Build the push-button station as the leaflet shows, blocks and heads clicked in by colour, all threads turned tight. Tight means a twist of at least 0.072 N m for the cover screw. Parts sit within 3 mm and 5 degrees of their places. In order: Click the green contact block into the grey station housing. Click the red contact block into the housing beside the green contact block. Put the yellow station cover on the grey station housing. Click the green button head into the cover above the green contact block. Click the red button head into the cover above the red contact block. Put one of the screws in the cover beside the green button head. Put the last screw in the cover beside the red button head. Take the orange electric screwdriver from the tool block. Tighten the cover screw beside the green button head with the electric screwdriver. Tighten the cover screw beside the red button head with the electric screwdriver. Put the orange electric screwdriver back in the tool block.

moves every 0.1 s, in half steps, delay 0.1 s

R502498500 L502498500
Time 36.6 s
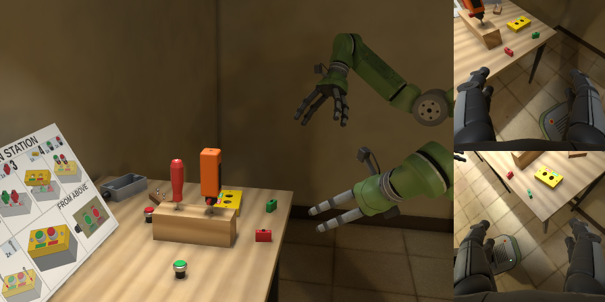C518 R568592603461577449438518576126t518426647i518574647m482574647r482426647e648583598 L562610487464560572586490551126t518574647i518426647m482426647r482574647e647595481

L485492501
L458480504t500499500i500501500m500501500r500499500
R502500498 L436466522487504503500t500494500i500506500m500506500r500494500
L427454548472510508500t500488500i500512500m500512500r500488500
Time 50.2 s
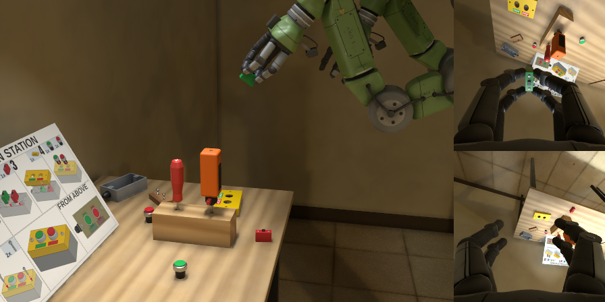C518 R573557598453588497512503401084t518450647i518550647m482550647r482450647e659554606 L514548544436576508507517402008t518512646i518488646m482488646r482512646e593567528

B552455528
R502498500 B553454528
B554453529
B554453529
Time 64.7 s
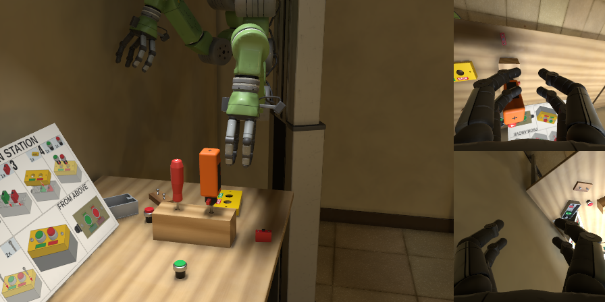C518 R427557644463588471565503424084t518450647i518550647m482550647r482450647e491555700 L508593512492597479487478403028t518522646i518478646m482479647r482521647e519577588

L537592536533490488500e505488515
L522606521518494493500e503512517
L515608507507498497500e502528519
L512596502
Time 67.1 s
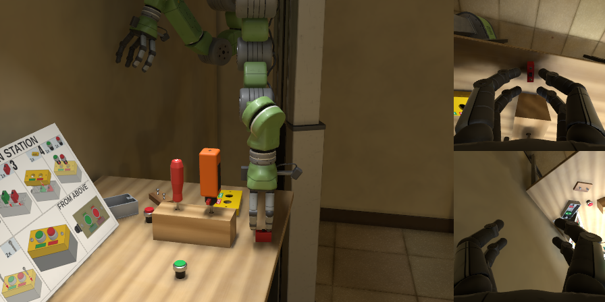C518 R427557644463588471565503424084t518450647i518550647m482550647r482450647e491555700 L521634519500600500492500400028t518522646i518478646m482479647r482521647e521580595

L502518502
hold
hold
Lt500497500i500502500m500503500r500497500
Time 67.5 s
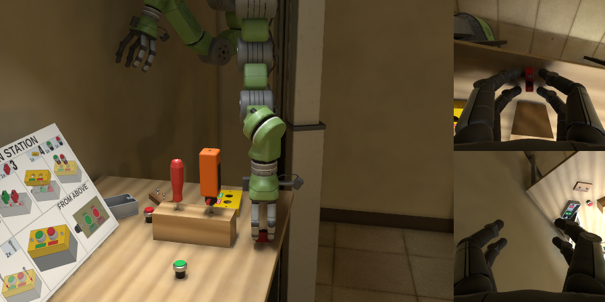C518 R427557644463588471565503424084t518450647i518550647m482550647r482450647e491555700 L521639518501600500492500400028t518522646i518478646m482479647r482521647e521582595

Lt500495500i500504500m500505500r500495500
Lm500505500r500495500
Lt500495500i500504500m500505500r500495500
Lt500495500i500504500m500505500r500495500
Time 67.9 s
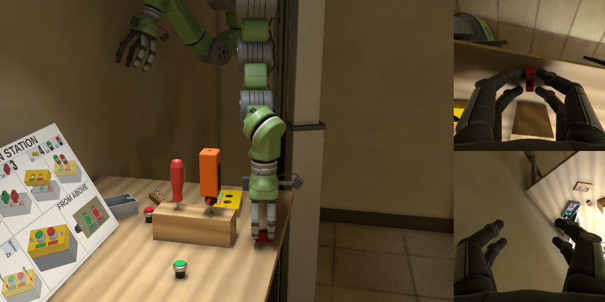C518 R427557644463588471565503424084t518450647i518550647m482550647r482450647e491555700 L521639518501600500492500400021t518518646i518481646m482482647r482518647e521582595

Lt500495500i500504500m500505500r500495500
Lt500495500i500504500m500505500r500495500
Lt500495500i500504500m500501500r500499500
Lt500497498i500505498m500506497r500494497
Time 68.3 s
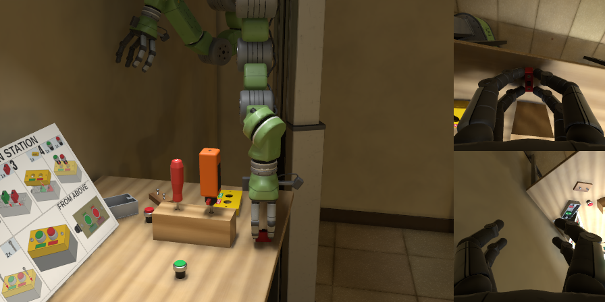C518 R427557644463588471565503424084t518450647i518550647m482550647r482450647e491555700 L521639518501600500492500400012t518513647i518485647m482486647r482514647e521582595

Lt500490495i500516493m500518492r500483492
Lt500483491i500526487m500528486r500473486
Lt500481490i500528485m500529484r500471484
Li500527486
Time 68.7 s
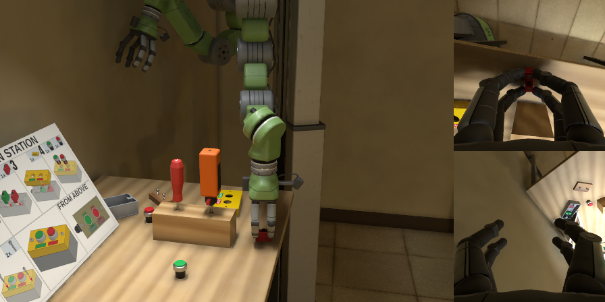C518 R427557644463588471565503424084t518450647i518550647m482550647r482450647e491555700 L521639518501600500492500400009t518511646i518487646m482488646r482512646e521582596

hold
hold
L502476500500498502500
L502452500
L500422502
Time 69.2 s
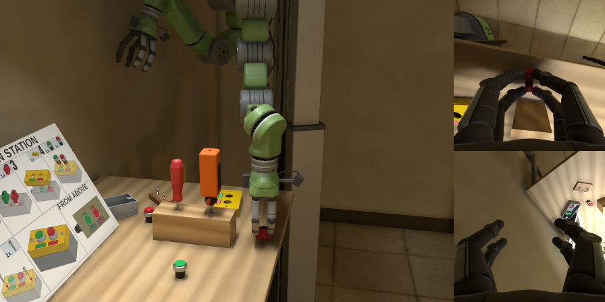C518 R427557644463588472565503424084t518450647i518550647m482550647r482450647e491555700 L522635518500600499493499400008t518511646i518487646m482488646r482512646e521581595

L499398504502500500500
L500382502
L496380499500502500500
L481380492494504501500
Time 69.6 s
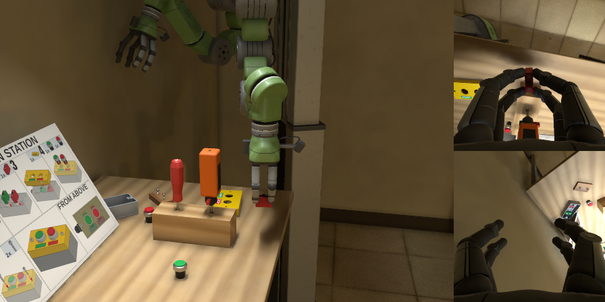C518 R427557644463588471565503424084t518450647i518550647m482550647r482450647e491555700 L521613518500600499493499400008t518511646i518487646m482488646r482512646e521574593

L464382486485508503500
L449390481481510504500
L440396475476512505500
Re500502500 L436400473474514505500e487456495
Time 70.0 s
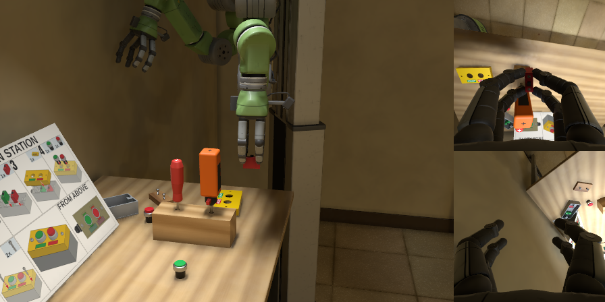C518 R427557644463588472565503424084t518450647i518550647m482550647r482450647e491555700 L512588514498599487487487402008t518511646i518487646m482488646r482512646e520562591

L434398472473514505500e486462489
L434400474473514505500e484474480
L433404478474514507500
L423410486476516507500
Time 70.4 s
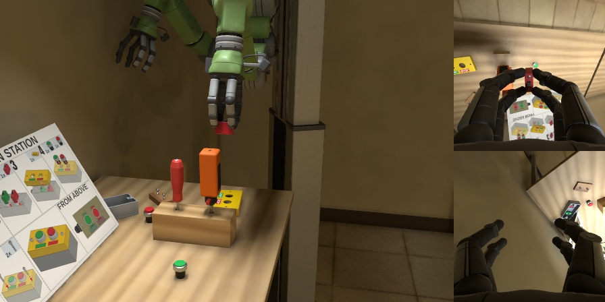C518 R427557644463588471565503424084t518450647i518550647m482550647r482450647e491555699 L497566507492594468477467408008t518511646i518487646m482488646r482512646e516554588

L411420496478518508500
L402438510484520509500
L393454523488522510500
L387466534492522509500
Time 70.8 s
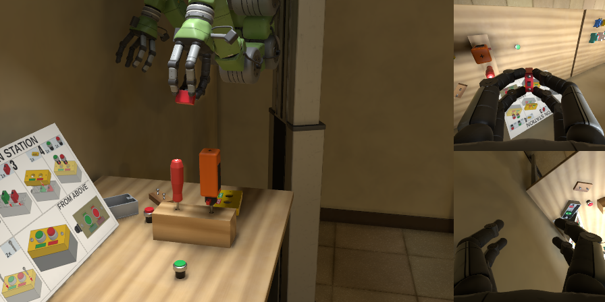C518 R427557644463588472565503424084t518450647i518550647m482550647r482450647e491555699 L476551507481588457467453418008t518511646i518487646m482488646r482512646e510550584

L390478540494522507500
L392494549496524507500
L396508556501524504500
L403524564504524501500
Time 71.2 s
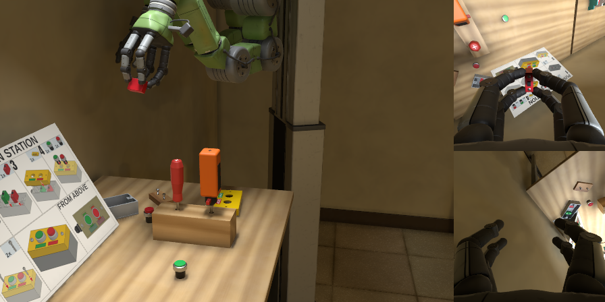C518 R426557644463588472565503424084t518450647i518550647m482550647r482450647e491555699 L451548516470586458456449426008t518511646i518487646m482488646r482512646e502549585

L412540570507522497500
L419552575509522496500
L428562573511522494500
L445574570514520491500
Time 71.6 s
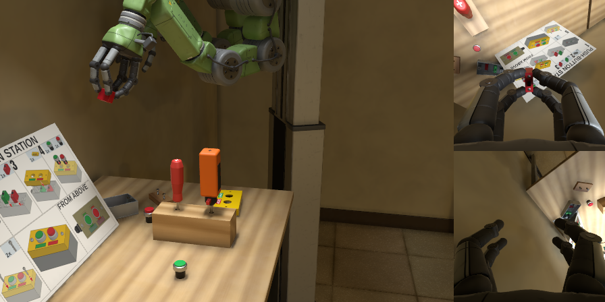C518 R427557644463588472565503424084t518450647i518550647m482550647r482450647e491555700 L431557532467589468443454432008t518511646i518487646m482488646r482512646e496552590

L462588568513518484500
L476600565514516480500
L490604559514514480500
L496606558514512480500
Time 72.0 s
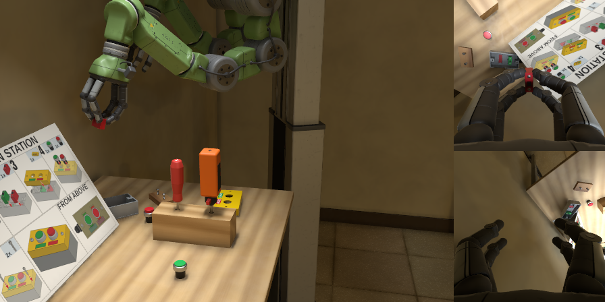C518 R426557644463588471565503424084t518450647i518550647m482550647r482450647e491555700 L423578546475595482429469436008t518511646i518487646m482488646r482512646e494557594

L496606558515512479500
L495606556515514479500
L495604554515512479500
L497584546511510484500
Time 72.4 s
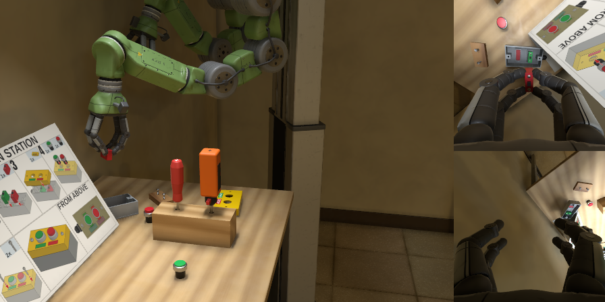C518 R427557644463588471565503424084t518450647i518550647m482550647r482450647e491555700 L422602559491599494420489442008t518511646i518487646m482488646r482512646e494562598

L497560534508508489500
L499538522504506493500
L501522515503504495500
L502510509
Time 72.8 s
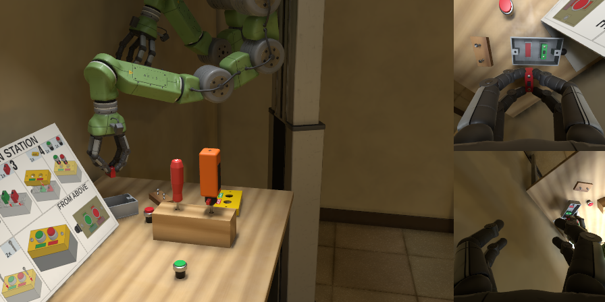C518 R426557644463588471565503424084t518450647i518550647m482550647r482450647e491555700 L422615566499600499416499446008t518511646i518487646m482488646r482512646e491565599

L501504504
hold
hold
hold
hold
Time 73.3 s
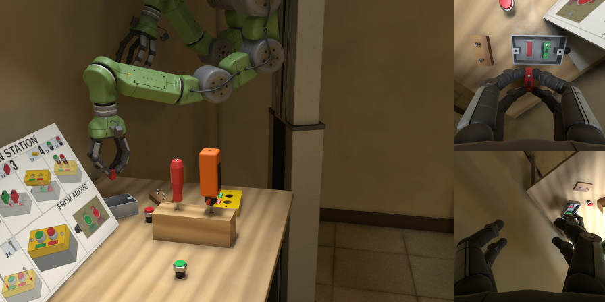C518 R427557644463588471565503424084t518450647i518550647m482550647r482450647e491555700 L422616566500600500416500446008t518511646i518487646m482488646r482512646e491565599

hold
hold
L502498500
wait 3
L510512490502500502500
L519526477505502503500
L525536466509502506500
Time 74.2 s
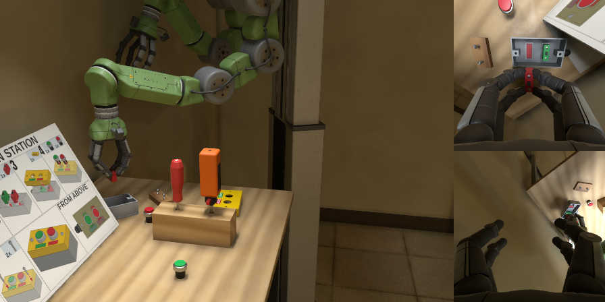C518 R426557644463588471565503424084t518450647i518550647m482550647r482450647e491555700 L423618564499600501416500446008t518511646i518487646m482488646r482512646e492566598

L528544463511502508500
L525548470507502506500
L514548482504502503500
L507544495
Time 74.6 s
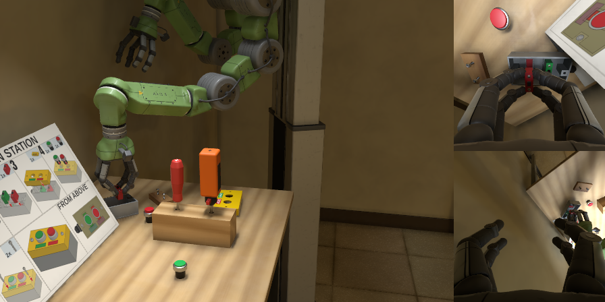C518 R427557644463588471565503424084t518450647i518550647m482550647r482450647e491555700 L428628557495600508415500447008t518511646i518487646m482488646r482512646e495570596

L502536500500500502500
L502522502
L502512502
L502506502
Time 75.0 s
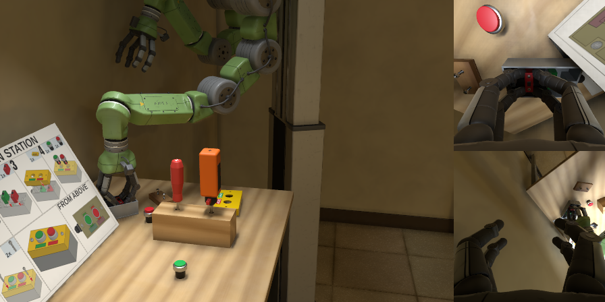C518 R426557644463588471565503424084t518450647i518550647m482550647r482450647e491555700 L428636557495599509415500448008t518511646i518487646m482488646r482512646e495572595

L502506500
L504504499
L504500499498500500500i500527485m500528485r500472485
L502500502493500496500
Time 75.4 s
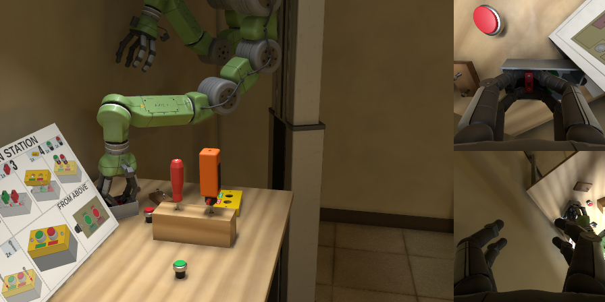C518 R427557644463588471565503424084t518450647i518550647m482550647r482450647e491555700 L428637557494600508415500448008t518511646i518487646m482488646r482512646e495573595

L499502506489500494500
L499504506489500494500
L499504506491500494500
L499504504495500497500
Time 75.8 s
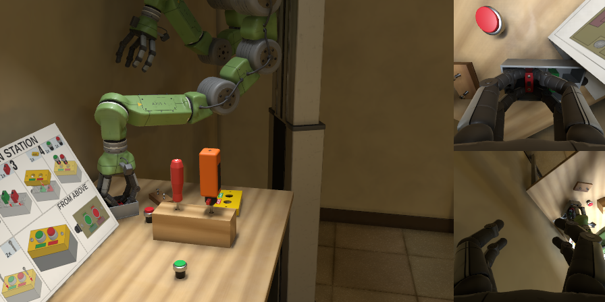C518 R427557644463588471565503424084t518450647i518550647m482550647r482450647e491555700 L428637557499600501415499448008t518511646i518487645m482488646r482512646e495573597

hold
L502504502
hold
L502506502t500478488i500533480m500534480r500466480
L503514505500498498500t500466476i500547462m500548461r500452461
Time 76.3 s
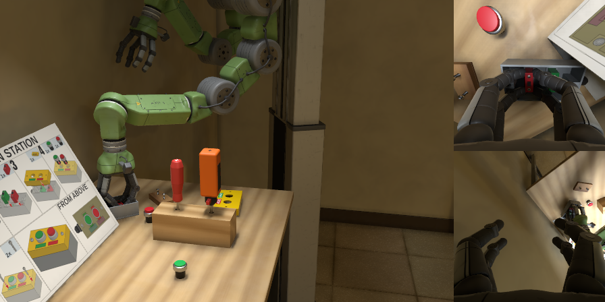C518 R427557644463588471565503424084t518450647i518550647m482550647r482450647e491555699 L428637557500600499415499448008t518511646i518487645m482488646r482512646e494573597

L507522507t500461469i500552452m500553450r500447451
L511530508503500496500t500461469i500552451m500553449r500448451
L512536511i500552452r500448450
L512538511i500552453r500448451
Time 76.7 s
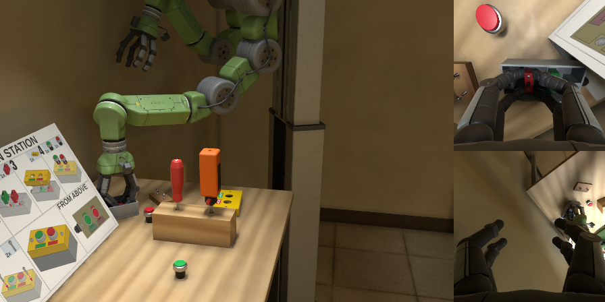C518 R427557644463588471565503424084t518450647i518550647m482550647r482450647e491555699 L428638557500600499415499448006t518509644i518487645m482488645r482511645e494573597

hold
hold
L511526508t500465475i500548460m500549458r500452459
L507518506t500468479i500545466m500546464r500455465
L504510503t500471481i500542470m500543468r500458469
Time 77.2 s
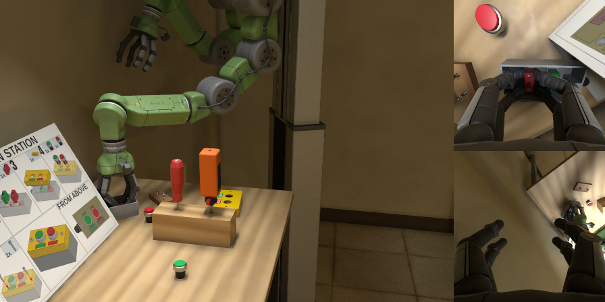C518 R427557644463588471565503424084t518450647i518550647m482550647r482450647e491555699 L428638557500600499415500448006t519510644i518487645m482489645r482511645e494573597

L502502502502498500500t500472483i500540473m500541471r500460472
L502496502t500474484i500539475m500540473r500461474
L503492507t500475485i500537476m500539474r500462475
L499488522500490502500t500477488i500534480m500536478r500465479
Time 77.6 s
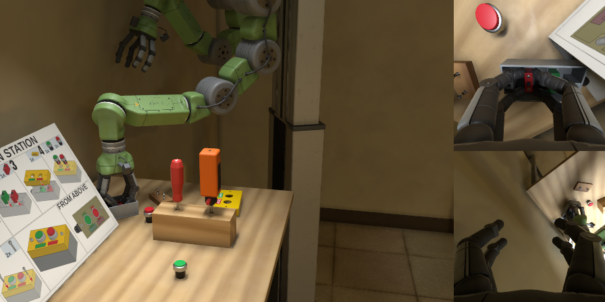C518 R426557644463588472565503424084t518450647i518550647m482550647r482450647e491555699 L428638557501600500415501447007t519510645i518487645m482488646r482511645e494573597

L493488542500480502500t500483492i500526487m500528485r500473485
L491492553500474500500m500527486r500473486
L491492555500472500500t500480490i500529485m500530483r500469483e503504517
L493494556500472500500t500478488i500532482m500533480r500466479
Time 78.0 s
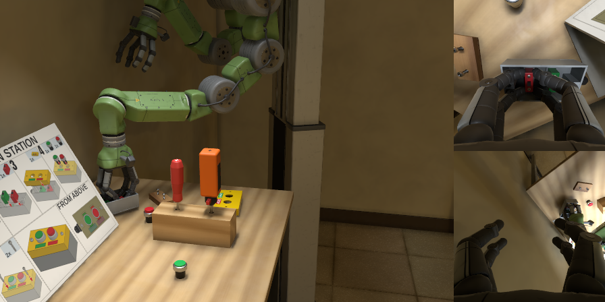C518 R427557644463588471565503424084t518450647i518550647m482550647r482450647e491555700 L426636566500600500424500435008t519511645i518487645m482488646r482512646e495573600

L495496556502474500500t500475486i500535479m500536477r500463476
L498498557502474500500
L501498555500472500500
L505498556500470500500r500464477
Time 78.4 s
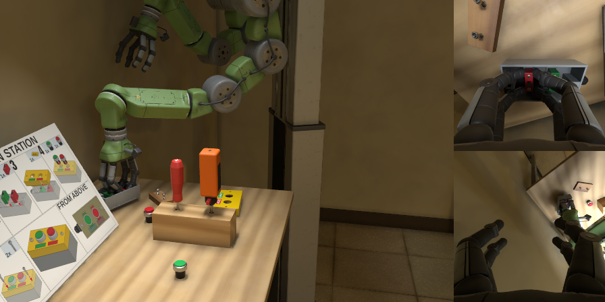C518 R426557644463588471565503424084t518450647i518550647m482550647r482450647e491555699 L425636579500600500439500420007t519510645i518487645m482488646r482512646e497573604

L507498557500470500500
L509500557500472500500
L509500555502472500500
L509500555502470500500
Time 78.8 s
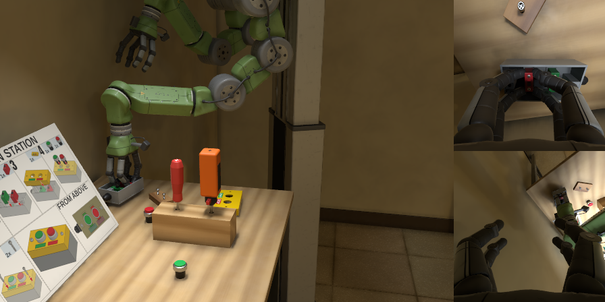C518 R427557644463588471565503424084t518450647i518550647m482550647r482450647e491555699 L426636591500600500459500409007t519510645i518487645m482488646r482512646e501573608

L508502551500472500500
L506506532500484500500
L503510513500494500500
L503510505
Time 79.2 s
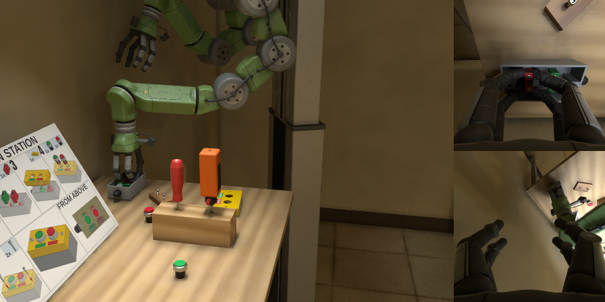C518 R427557644463588471565503424084t518450647i518550647m482550647r482450647e491555699 L428637600500600500474500403007t519510645i518487645m482488646r482512646e504573610

L502506500
L502504500
hold
hold
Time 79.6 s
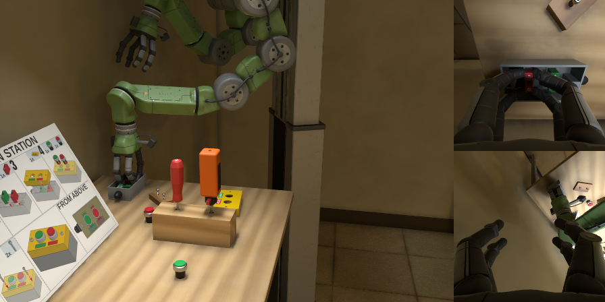C518 R427557644463588471565503424084t518450647i518550647m482550647r482450647e491555699 L428638600500600500475500403007t519510645i518487645m482488646r482512646e504573610

hold
L502498500
hold
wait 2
L502500500t499478488i500531482m500532481r500467480
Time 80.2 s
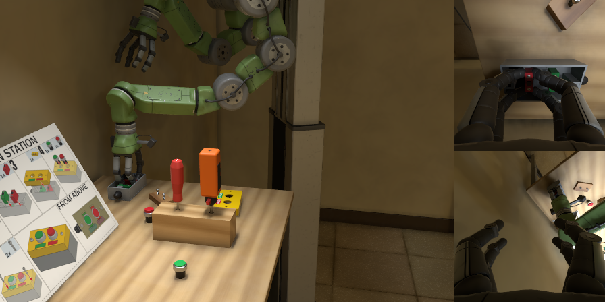C518 R426557644463588471565503424084t518450647i518550647m482550647r482450647e491555699 L427638600501600500474500403007t519510645i518487645m482488646r482512646e504573610

Lt500490496i500515494m500516494r500484493
L502502500t500501500i500500501m500500501r500500501
L502504502i500499500m500499500r500501500
Lt500501500i500499500m500499500r500501500
Lt500501499i500498499m500498499r500501499
